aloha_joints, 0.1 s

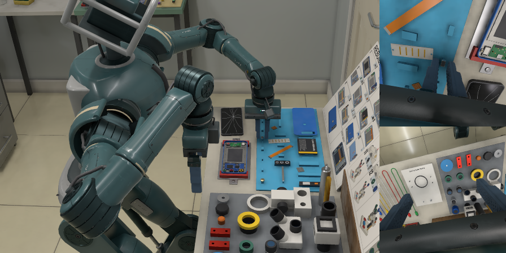R joints 150 75 -109 126 -53 112 -124, 270 -306 327, 0 0 -100, -1 100 0, 110. L joints 70 57 -84 114 -104 84 -33, 405 238 26, 0 0 -100, -100 0 0, 15. Torso joints 335. Base. Camera 397 -1193 1061, -13 81 -57, 99 11 -6
[1.216, 0.993, -1.460, 1.983, -1.823, 1.471, -0.576, 0.14, 2.617, 1.313, -1.900, 2.204, -0.929, 1.956, -2.173, 1.00, 0.335, 0.000, 0.000, 0.000]

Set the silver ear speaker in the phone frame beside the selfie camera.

[1.218, 0.987, -1.461, 1.977, -1.819, 1.480, -0.577, 0.11, 2.617, 1.313, -1.900, 2.204, -0.929, 1.956, -2.173, 1.00, 0.335, 0.000, 0.000, 0.000]
